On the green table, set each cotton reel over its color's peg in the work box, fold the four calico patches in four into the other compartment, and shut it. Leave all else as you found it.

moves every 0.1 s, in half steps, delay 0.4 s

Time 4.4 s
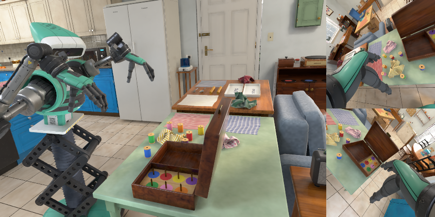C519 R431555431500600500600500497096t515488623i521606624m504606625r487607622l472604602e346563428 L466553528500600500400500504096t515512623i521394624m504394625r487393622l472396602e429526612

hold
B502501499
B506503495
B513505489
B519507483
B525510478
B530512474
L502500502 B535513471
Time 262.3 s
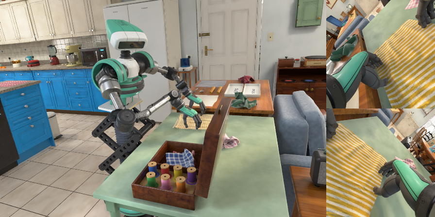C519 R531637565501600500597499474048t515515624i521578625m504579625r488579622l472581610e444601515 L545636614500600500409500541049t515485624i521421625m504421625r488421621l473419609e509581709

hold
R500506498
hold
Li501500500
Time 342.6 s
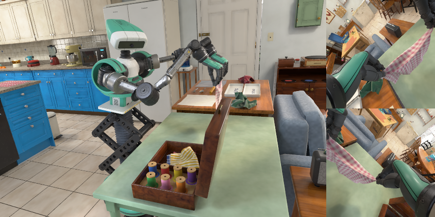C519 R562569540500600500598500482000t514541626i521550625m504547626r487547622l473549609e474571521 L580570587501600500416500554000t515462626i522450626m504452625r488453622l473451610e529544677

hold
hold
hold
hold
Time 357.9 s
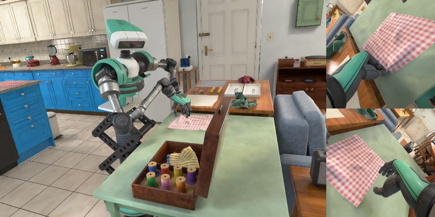C519 R516619568494600502599506487048t515516625i521578625m504579625r487579621l472581609e438605517 L523636622488599505417487555000t515460626i522448626m504454625r487453622l472451609e508565717

L488498509504500507500
L488498509504500507500
L487498507501500506500
L489498506501500506500
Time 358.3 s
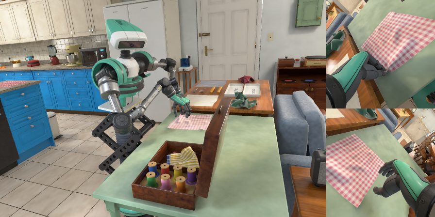C519 R516619568494600502599506487048t515516625i521578625m504579625r487579621l472581609e438605517 L521636623485599506418484554000t515460626i522448626m504454625r487453622l472451609e507565718

L491498506503500505500
L493498506503500505500
L495498503
hold
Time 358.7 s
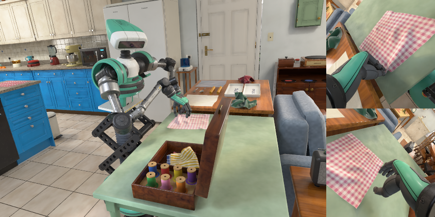C519 R516619568494600502599506487048t515516625i521578625m504579625r487579621l472581609e438605517 L518635625480598508418479554000t515460626i522448626m504454625r487453622l472451609e506564719

L498500500
hold
hold
hold
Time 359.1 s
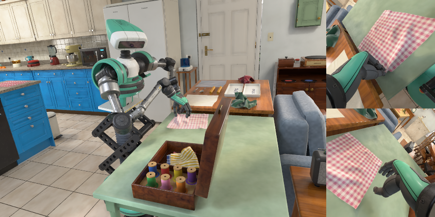C519 R516619568494600502599506487048t515516625i521578625m504579625r487579621l472581609e438605517 L516635626477597509419476554000t515460626i522449626m504454625r487453622l472451609e506563719

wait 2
Lt501485495i499507498m500501499r500498500l500499500
Lt501495497i500497500m500493500r500492500l499494501
Lt500507499i499491500m500486501r500488500l499487501
Lt500511499i499488500m500485500r500486500l500485500
Lt501513499i500486499m500489500r500489500l500492499
Lt500507500i500494499l501494499
Lt500502500
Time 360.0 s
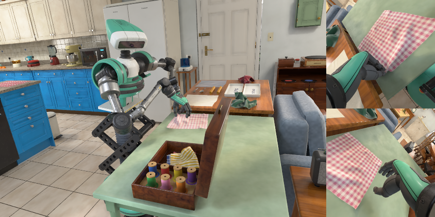C519 R516619568494600502599506487048t515516625i521578625m504579625r487579621l472581609e438605517 L516635626477597509419476554000t514460625i521447626m504450625r487448622l472447610e506564719

hold
hold
hold
hold
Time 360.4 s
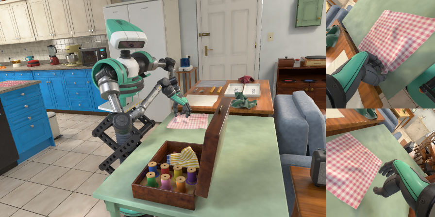C519 R516619568494600502599506487048t515516625i521578625m504579625r487579621l472581609e438605517 L516635626477597509419476554021t515471624i521435625m504436625r487435622l472434609e506564719

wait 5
R500494500 L500494500
R500478500e495490513 L500478500e487498505
R498460500e489478525 L500460500e477494507
R498448500e486468530 L498450502500500498500e473488506
R496454501e487468527 L498454502e474488503
R500462500e485468526 L500462500e476490501
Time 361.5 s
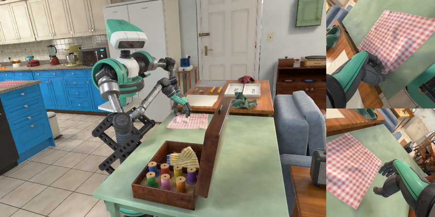C519 R516618568494600502599507487048t515516625i521578625m504579625r487579621l472581609e438605517 L516634626478597509419476554021t515471625i521435625m504436625r487435622l473433609e506563719

R502480500e485480524 L500478500500500502500e480502500
Re490498519 L500494500e484514499
hold
R500500498
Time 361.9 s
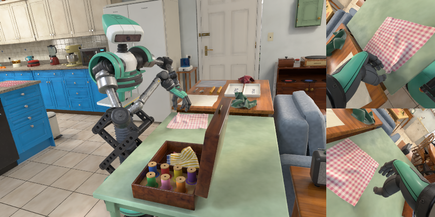C519 R516608568494600502599506487048t515516625i521578625m504579625r487579621l472581609e437600523 L516624626478597509419477554021t515471625i521435625m504436625r487435622l473433609e501561720

hold
hold
R502504502 L497504495499500496500
R505512503 L494512489496500491500
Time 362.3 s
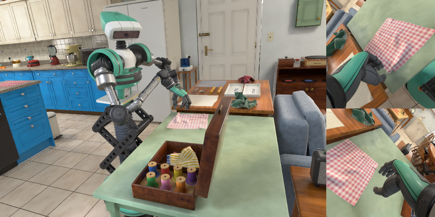C519 R516607568494600502599506487048t515516625i521578625m504579625r487579621l472581609e434598527 L516623626477597509419476554021t515471625i521435625m504436625r487435622l473433609e497563720

R507522503500498500500 L490518482495498485500
R509528502500498498500 L489520476494496481500
R511530502499498496500 L489522476492496479500
R511530502 L489526478492498481500
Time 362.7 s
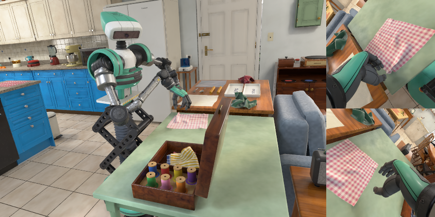C519 R517607568494600502599506487048t515516625i521578625m504579625r487579621l472581609e434598526 L516624625479597509419478554021t515471625i521436625m504436625r487435622l473433609e498563720

R509528502500498498500 L492526483495498485500
R507524503500498498500 L494526489496500489500
R506518501500498498500 L495522495496500493500
R504514501 L497516497
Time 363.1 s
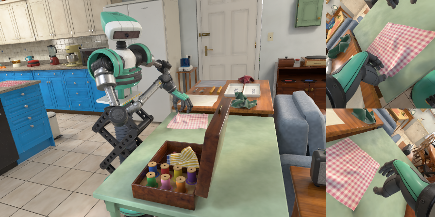C519 R519613568495600502599505489048t515516625i521578625m504579625r487579621l472581609e433599527 L515628620492600503415492553021t515471625i521436625m504436625r487435622l473433609e497569718

L500508498500500498500
L500502498500500498500
hold
hold
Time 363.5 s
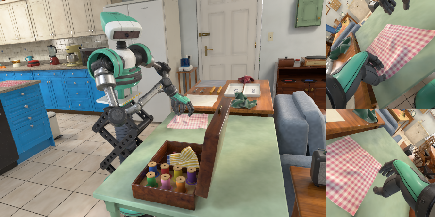C519 R520618568496600502599504490048t515516625i521578625m504579625r487579621l472581609e431599527 L514633618499600500415499553021t515471625i521436625m504436625r487435622l473433609e495573717

hold
L502502500
L504508499
L504512499
hold
L500500500
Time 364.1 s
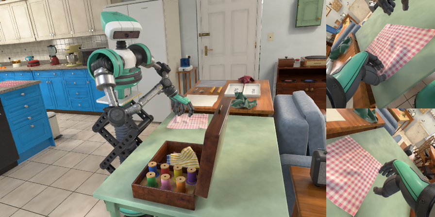C519 R520619569496600502599504490048t515516625i521578625m504579625r487579621l472581609e431600527 L514634618500600500415500553021t515471625i521436625m504436625r487435622l473433609e494574716

hold
L500502500
L500504500
L500504500
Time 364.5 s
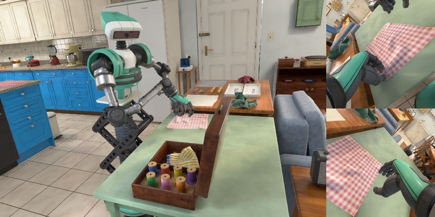C519 R520619569496600502599504490048t515516625i521578625m504579625r487579621l472581609e431600527 L514636618500600500415500553021t515471625i521436625m504436625r487435622l473433609e494575716

L500504500
L498504500
L498504500
hold
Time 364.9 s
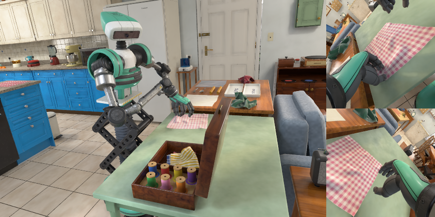C519 R520618569496600502599504490048t515516625i521578625m504579625r487579621l472581609e431600527 L514636618500600500415500553020t515471625i521436625m504436625r487435622l473433609e494575716

L500506500
hold
R502500500 Lt501500500
hold
L498504502t501506500i501494501m500494500r500495500l500495500
Lt502512500i501488501m500488500r500490500l500490500
L497504505t501514500i501486500m500490500
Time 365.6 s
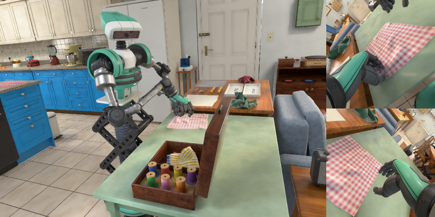C519 R520618569496600502599504490048t515516625i521578625m504579625r487579621l472581609e431600527 L514637617500600500415500553020t514471624i521436625m504436625r487435622l473433609e494575716

L495504505t501511499i500487500m500495500
Li500491500
L497504503m500501500
L497504503t499495500i500501500m500501500r500504500l500504500
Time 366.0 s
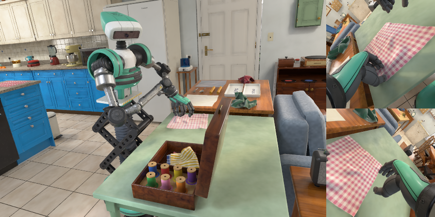C519 R520619569496600502599504490048t515516625i521578625m504579625r487579621l472581609e431600527 L514637618501600500415501553030t515476624i521433625m504430625r487430622l473428609e494575716

L495504503t499488500i500505500m500502500
L495504505t500485499i500508499
L495504505m500502500
Li500505500m500503500r500502500l500502500
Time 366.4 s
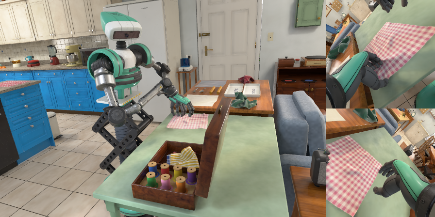C519 R520618569496600502599504490048t515516625i521578625m504579625r487579621l472581609e431600527 L513637618501600500415501553048t516486623i521422625m504425625r487425622l473423609e494575717

L497502503t500499500r500503500l500503500
Lt499502501i500500501r500503500l500503500
L498504500m500501500r500503500l500503500
Lm500501500
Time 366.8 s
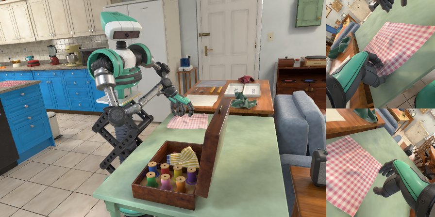C519 R520618569496600502599504490048t515516625i521578625m504579625r487579621l472581609e431600527 L513637619501600500415501553030t516472623i521428624m504427625r487429622l473427609e493574717

Lt500501500r500502500l500502500
hold
Lt500502500
Lt500502501
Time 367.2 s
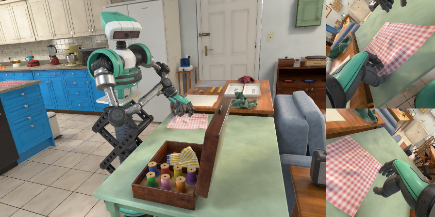C519 R520618569496600502599504490048t515516625i521578625m504579625r487579621l472581609e431600527 L512637619501600500415501552029t515473623i521429625m504429625r487433622l473431609e493574717

R500502500 L498498502t500502501r500499500l499499500
R500506500 L500488502500498502500t500505500i500496500m500496500r500494500l499495501
R502510502500502498500 L506474501500496502500t500509500i500494500m500493500r500489500l500489500
R502514502 L512460499502492502500t500509500i500494500m500493500r500489500l500489500
R502516502500504498500 L522460499502492502500i500496500
R502518502498504498500 L536472498500492500500
R502518502 L547482498500492500500
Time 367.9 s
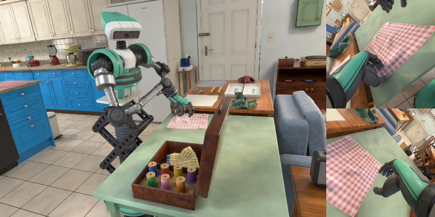C519 R520619569496600502599504490048t515516625i521578625m504579625r487579621l472581609e431600527 L512636619500600500415500552033t515476624i521428625m504429625r487432622l472430609e493574717

R502516502500502498500 L549486500500492500500
R502516502500504498500 L551488497500492500500
R502518502500504498500 L551492497500494500500
R503516503500504498500 L546500496500494500500
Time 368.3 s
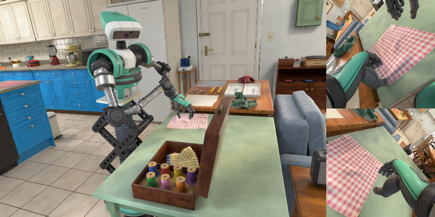C519 R521622569498600501599502488048t515516625i521578625m504579625r487579621l472581609e430600528 L517629619500600500412499547048t515485624i521422625m504422625r487422622l472419609e495573717

R505514503 L540510496500492498500
R502512502500502498500 L530518496500494498500
R502510500500502498500 L520516498500496498500
R500506500 L512512499
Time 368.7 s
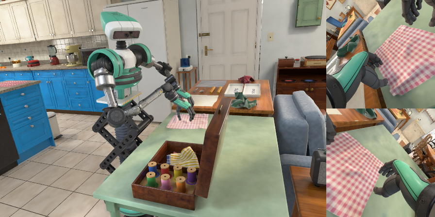C519 R522626569499600501599501485048t515516625i521578625m504579625r487579621l472581609e428601529 L528627619499600501410499543048t515485624i521422625m504422625r487421622l472419609e498572715

hold
hold
hold
hold
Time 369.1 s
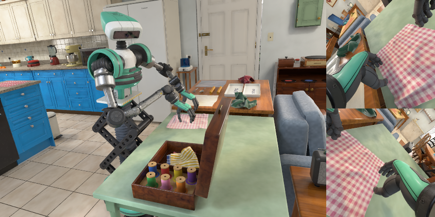C519 R522629569500600500599500484048t515516625i521578625m504579625r487579621l472581609e428602530 L534629618500600501408500539048t515485624i521422625m504422625r487421622l472419609e499574712

hold
hold
R500500500
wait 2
R500510500 L500508500
R500522498 L500518500
R500530498 L500524500
R500528498 L500522500e502502498
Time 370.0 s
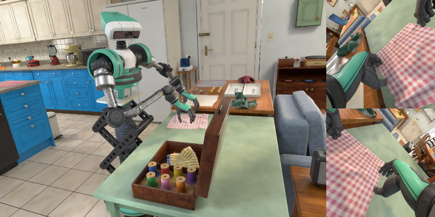C519 R522629570500600500599500483048t515516625i521578625m504579625r487579621l472581609e428602530 L535630618500600501408500538048t515485624i521422625m504422625r487421622l472419609e499574712

R500516500
hold
L500500500
R500500500
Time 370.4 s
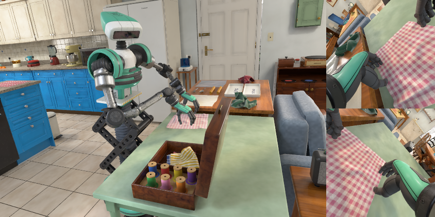C519 R522633569500600500599500484048t515516625i521578625m504579625r487579621l472581609e426602531 L535633618500600501408500538048t515485624i521422625m504422625r487421622l472419609e498575712

hold
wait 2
R500502500 L500502498
R500504500 L500504500
R500506500 L500506500
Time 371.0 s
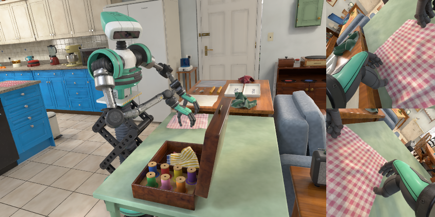C519 R523635569500600500599500483048t515516625i521578625m504579625r487579621l472581609e426603531 L535635618500600501408500538048t515485624i521422625m504422625r487421622l472419609e499575712

R500506500 L500506500
R500508500 L498506500
R500508500 L498506500
R498506500 L500506500
R498508500 L500508500
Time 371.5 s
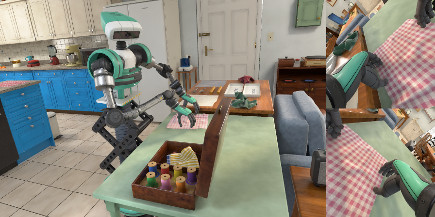C519 R523636569500600500599500484048t515516625i521578625m504579625r487579621l472581609e426603531 L535636618500600500408500538048t515485624i521422625m504422625r487421622l472419609e499576712

hold
Rm501500500
Rt501499500
R500506500 L500506502m500499501
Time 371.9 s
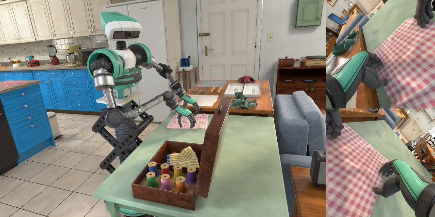C519 R523637569501600500599500483047t515516624i521578625m504579625r487579621l472581609e425603531 L535637618500600500408500538048t515485624i521422625m504422625r487421622l472419609e498576711

Lt500499501i500499501
Rt501499500
hold
Lm499499500
hold
Li500498500
Rm499500501 Lt501500499
Rt501505501i500495500m500495501r500495500l500495500 Lt500494500i500506500m501505500r500505500l500504500
Rt500505500m500495500 L500506502
Ri500495500m500495500r500495500l500495500 L500506502500498502500t500495500m500505500r500506500l500504500
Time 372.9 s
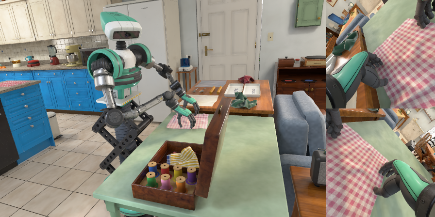C519 R523637569501600500599500483048t515515624i521578625m504578625r487579621l472581609e425603531 L535637618500600500408500538048t515485625i521422626m503421625r487421622l472419609e498576711

R500508498t500505500i500495500m500495500r500495500l500495500 Lt500495500i500507500m500505500r500506500l500504500
Ri500495500m500495500l500495500 L500506500t500494500i500507500m500505500r500506500l500504500
Rt500504500i500495500m500495500r500496500l500495500 Li500507500m500505500r500506500l500504500
Rt500506500i500494500m500495500r500496500l500495500 Lt500494500i500507500m500505500r500506500l500505500
Ri500494500m500495500r500496500l500495500 Lt500494500i500507500m500505500r500506500l500505500
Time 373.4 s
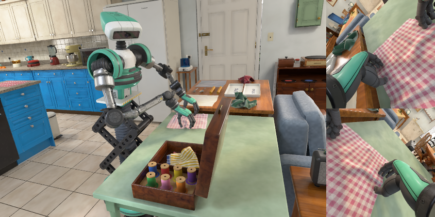C519 R522637569500600500599500484039t515518624i521573625m504573625r487574621l472575609e425603531 L535637618500600500407500538038t515480625i521427626m504427625r487428622l472424609e498576711

R500506500t500506500i500494500m500495500r500496500l500495500 Lt500493500i500508500m500505500r500506500l500505500
Rt501507500i500494500m500495500r500496500l500495500 Lt500494499i500508499m500505500r500506500l500505500
Rt501507500i500494500m500495500r500496500l500495500 Lt500494499i500508499m500505500r500506500l500506500
Rt501507500i500494500m500495500r500496500l500495500 Lt500494500i500507500m500505500r500506500l500506500
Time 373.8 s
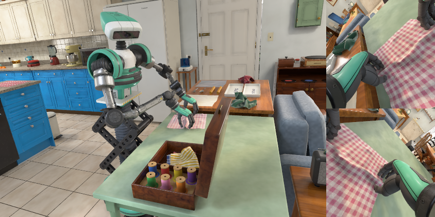C519 R522637569500600500599500484030t514521625i521566626m504566625r487568621l472568609e425603531 L535637617500600500407500538025t515474625i521435626m504434625r487435622l472430609e498576711

R502506498t501507500i500494500m500495500r500496500l501495500 Lt500496500i500505500m500505500r500506499l500506500
Rt500508500i500494500m500495500r500496500l501495500 Lt500496500i500506499m500505500r500506499l500506500
Rt500508499i500493499m500495500r500496500l500495500 Lt500495500i500506499m500506500r500506500l500506500
Rt500508499i500493498m500495500r500496500l500495500 L500508502t500495500i500505499m500505500r500505500l500506500
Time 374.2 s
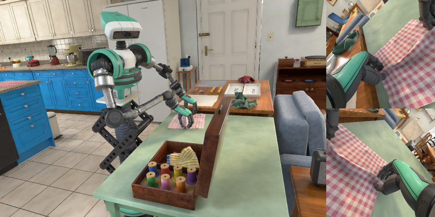C519 R522637570500600500599500484018t515526625i521558626m504560625r487563621l472562609e425603531 L535637617500600500407500538009t515467624i521445625m504440625r487443622l472437609e498576711

Rt500507500m500495500r500496500l500495500 Lt500494500m500505500l500506500
Rt500506500m500495500r500495500l500495500 L500506502t500498499i500502499m500506499l500506500
R500508500t500503499i500499500r500495500l500496500 Lt501493498i500504499m500502499
Rt501508497i499497499m500498499r500492500 Lt501488496i499507497m500502498
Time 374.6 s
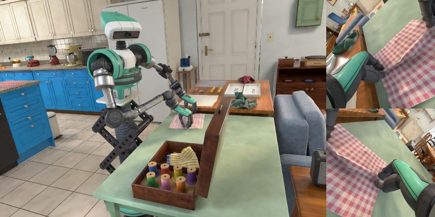C519 R522637569500600500599500484003t515534625i521550625m504554625r487558621l472555609e426603531 L535637617500600500407500538000t515463625i521449626m504447626r487451622l472444610e498576711

R500508498t502513496i499494498m500497498r500494500 Lt501484495i499509497m500503498
R502506498t502515495i499493497m500497498
hold
Rt502514496
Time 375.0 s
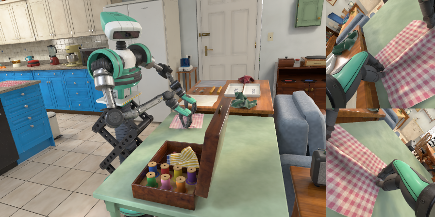C519 R522637570500600500599500483000t514536625i521550625m504549626r487552622l472550609e425603531 L535637617500600500407500538000t515463625i522450626m504450626r487453621l472451610e498576711

hold
hold
hold
R500496500 L502498502500502500500
